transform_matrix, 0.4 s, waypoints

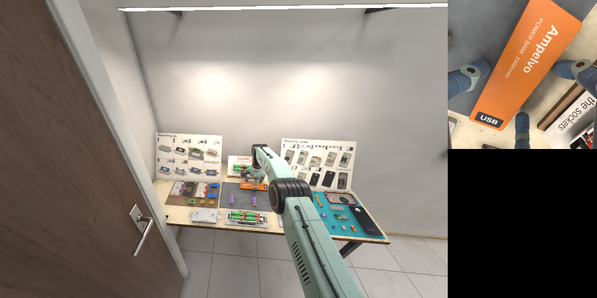R 693 45 21, 1 0 -100, 100 -7 1, 78, tips 0 -47 147, 41 23 146, -40 23 147. Base. Camera 59 213 737, 81 2 -58, 3 -100 0
matrix: 0.073 0.997 0.005 0.693 0.997 -0.073 -0.002 0.045 -0.002 0.005 -1.000 0.021; gripper: 0.078; thumb: 0.000 -0.047 0.147; index: 0.041 0.023 0.146; middle: -0.040 0.023 0.147
base: 0.000 0.000 0.000

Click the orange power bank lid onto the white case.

matrix: 0.060 0.998 -0.001 0.693 0.998 -0.060 -0.002 0.045 -0.003 -0.001 -1.000 0.013
base: -0.001 0.000 0.000
